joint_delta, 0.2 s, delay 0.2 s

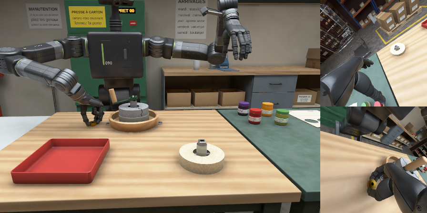R joints 82 39 -98 103 116 -68 -82, 344 -94 18, 0 0 -100, -71 70 0, 24, tips 15 26 124, 24 65 125, 6 65 125, -10 43 56, -22 42 51. L joints 62 74 -21 99 75 -94 15, 452 463 298, 0 0 -100, -100 0 0, 96, tips 15 12 123, 21 -106 124, 4 -106 125, -13 -107 122, -28 -104 102. Torso joints 277. Camera 1224 105 326, -96 11 -27, 11 99 0

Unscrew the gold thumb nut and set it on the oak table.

R516511515516515491522507t500496500i500505500m500505500r500500500l501499501
